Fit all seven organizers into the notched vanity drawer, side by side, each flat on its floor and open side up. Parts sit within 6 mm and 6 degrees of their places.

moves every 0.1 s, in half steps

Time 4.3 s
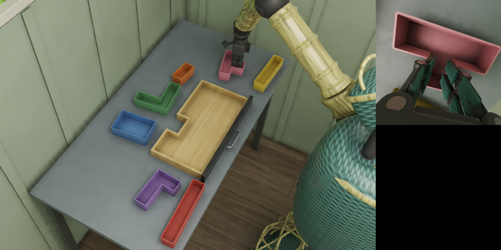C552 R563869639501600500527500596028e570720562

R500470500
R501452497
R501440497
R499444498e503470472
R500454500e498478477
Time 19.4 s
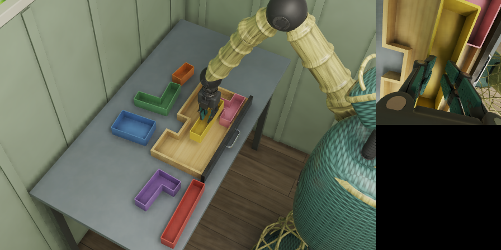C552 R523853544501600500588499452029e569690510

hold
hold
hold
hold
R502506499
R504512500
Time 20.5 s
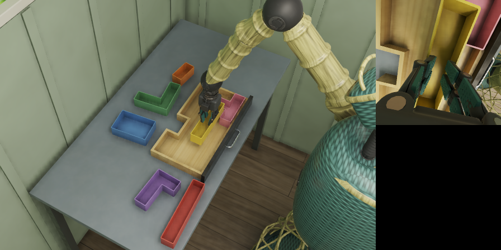C552 R524858544501600500588499452029e567692513

R501534502
R500536500
R502534499
R502524499
R502516499
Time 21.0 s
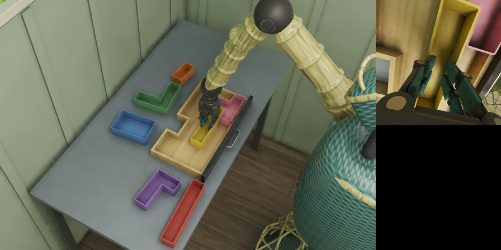C552 R525867544501600500588499452029e562698517

R500508500
R500502500
hold
hold
R500502500500500500490
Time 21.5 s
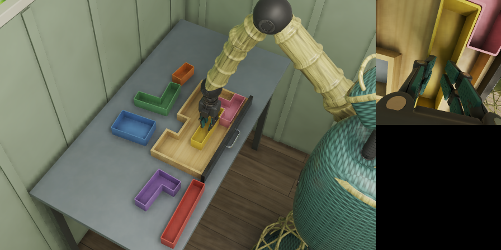C552 R525868544501600500588499452029e561699517

R500502500500500500490
R500502500501500502490
R500500500501500502487
hold
hold
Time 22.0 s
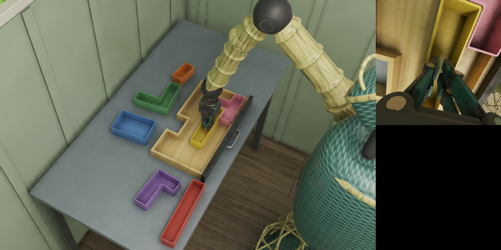C552 R525868544500600500588500452009e561699518

R499486498
R500464500
R488440512502498499500
R466422531501496497500
R436426556499494498500e518484501
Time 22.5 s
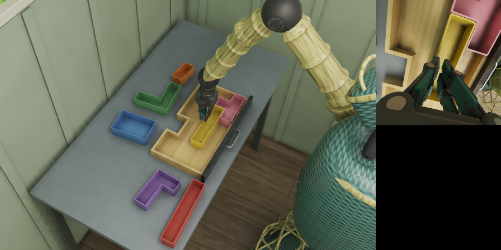C552 R520854549501600501589499454008e566693513

R412454578500492500500
R399480592500492500500
R398496593500492500500
R395502592500494500500
R399506592501494502500
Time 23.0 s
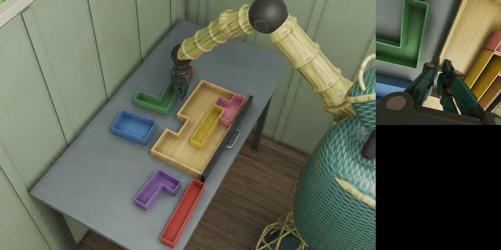C552 R493850573502600500592498460009e560703523

R413514580501494502500
R434520561503494501500
R459520536
R481514515
R494508505
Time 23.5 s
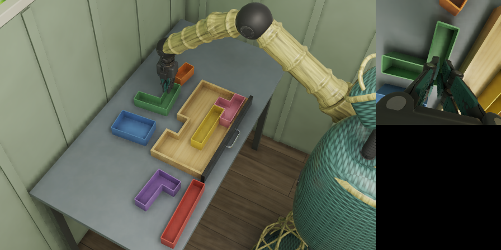C552 R480854584502600500593499463009e552716531

hold
hold
R501500497
hold
R499508498
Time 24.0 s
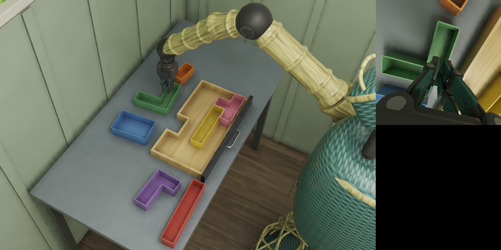C552 R480855584501600501593499463009e552716531

R498522496
R497538495498498501500
R498546496e491526519
R500548500500500500500e490528518
R500542500
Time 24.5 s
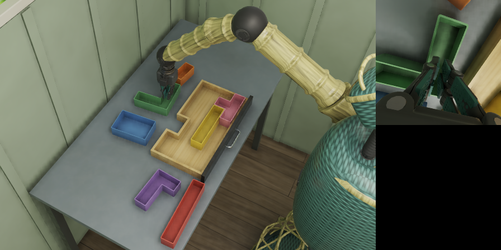C552 R479866584501600500593499464008e549722534

R499532498
R501520497
R502508499
hold
R500500500
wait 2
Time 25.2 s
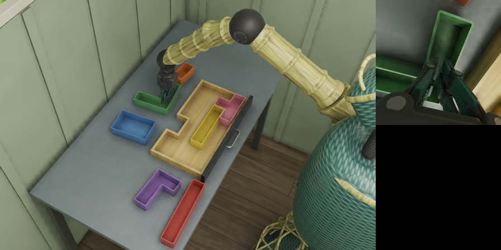C552 R479870584501600500593499464009e548726535

R500500500500500500524
hold
hold
hold
hold
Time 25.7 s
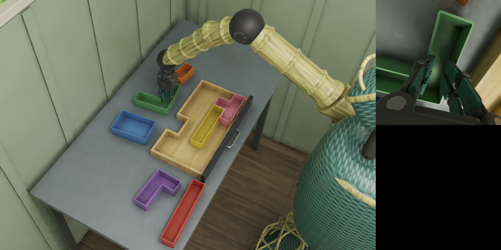C552 R479870584501600500593499464029e548726535

hold
R499492498
R499478498
R502460499
R502444499
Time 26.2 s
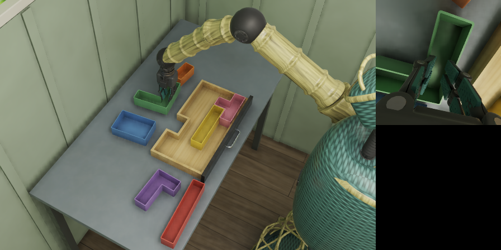C552 R479866584501600500593499464029e549723534

R499440498
R499448498
R500462500
R500478500
R500490500
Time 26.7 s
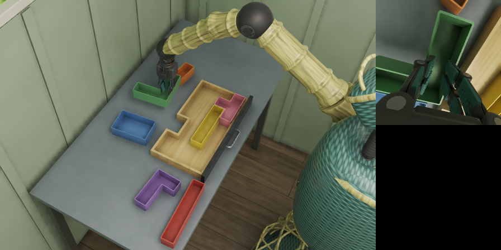C552 R479854584501600500593499464029e552716532

hold
hold
R502490499500484500500
R504482500500466500500
R516476501501444502500
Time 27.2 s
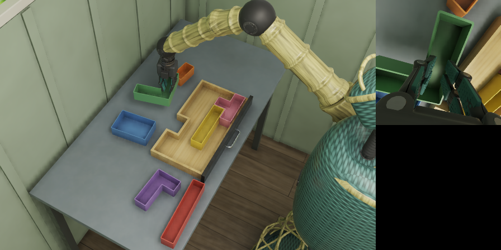C552 R480852584501600500598499481029e554715533

R526474504501426502500
R536476506500416500500
R541482508500410500500
R543490507500408500500
R545492506500410500500e567486568
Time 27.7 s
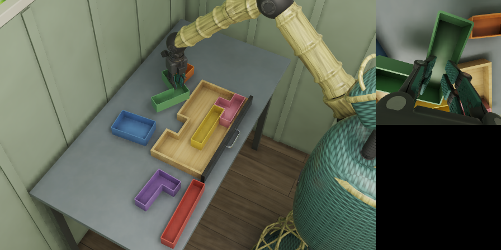C552 R491847586501600501581499558029e569708547

R545494506500410500500
R545496508500410500500
R545498508500408500500
R545500506500410500500
R543500507500410500500
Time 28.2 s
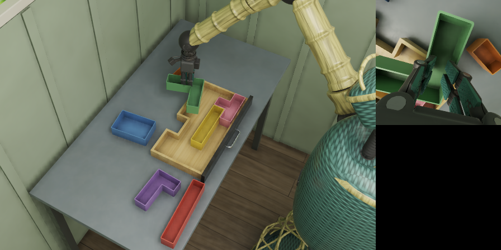C552 R503847588500600501508499600029e586706564

R545502506500410500500
R545504506500410500500e569520565
R543506507500410500500e569526565
R541512508500412500500e562530559
R536518506500416500500e552532551
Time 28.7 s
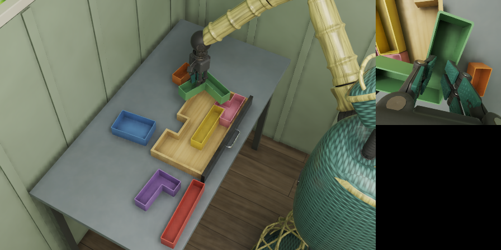C552 R515850590500600500431500572029e604712580

R523520503500434500500e535530539
R513518500500452500500e521526526
R506512499500474500500e509516514
R501506497500490500500e501508506
Re499502503
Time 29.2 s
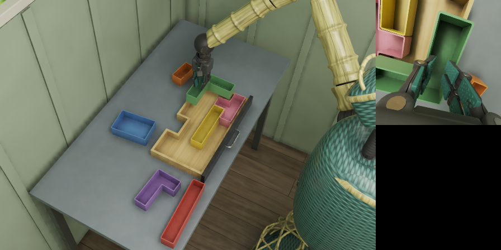C552 R517853590500600500412500547029e609717587

hold
hold
R502506499501500497500
R504512498502500495500
R502516499
R501514497
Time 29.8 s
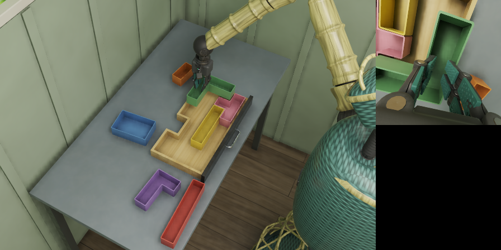C552 R517856590502600501412501547029e607718586

R502514495
R501516493
R500524496
R500532500
R501536502
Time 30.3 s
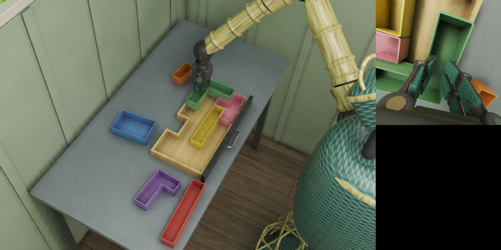C552 R518862590502600501412501547029e604721586

R499534503e489522509
R499526503
R500516500
hold
R501502497
